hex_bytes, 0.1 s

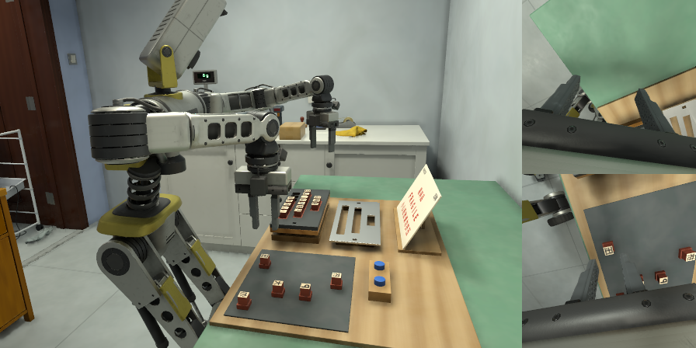R -6 336 786, 0 100 0, 97 0 -26, 32. L 198 296 1337, 0 100 0, 56 0 -83, 80. Base. Camera 448, -1 28 96, 100 5 0

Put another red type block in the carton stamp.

6967F780E800800800B5080080080080080080045D800800800
